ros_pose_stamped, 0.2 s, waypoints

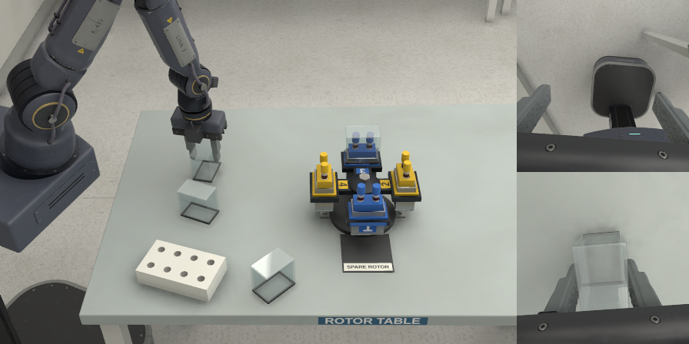R 297 -395 59, 12 3 -99, 20 -98 0, 45. L 434 186 362, 0 0 -100, 0 -100 0, 110. Base. Camera -719 -1106 1015, 67 38 -64, 45 -89 -5
right_pose: {position: {x: 0.2971, y: -0.3952, z: 0.0594}, orientation: {x: -0.993, y: -0.101, z: -0.059, w: 0.007}}
right_gripper: {position: 0.0451}
left_pose: {position: {x: 0.4345, y: 0.1859, z: 0.3619}, orientation: {x: -1.000, y: 0.000, z: 0.001, w: 0.001}}
left_gripper: {position: 0.1100}
base: {forward: 0.0000, left: 0.0000, turn_left: 0.000}

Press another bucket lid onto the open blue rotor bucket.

right_pose: {position: {x: 0.2942, y: -0.4177, z: 0.0808}, orientation: {x: -0.996, y: -0.064, z: -0.058, w: 0.006}}
right_gripper: {position: 0.0341}
left_pose: {position: {x: 0.4340, y: 0.1863, z: 0.3622}, orientation: {x: -1.000, y: 0.000, z: 0.001, w: 0.000}}
base: {forward: 0.0001, left: -0.0001, turn_left: 0.000}
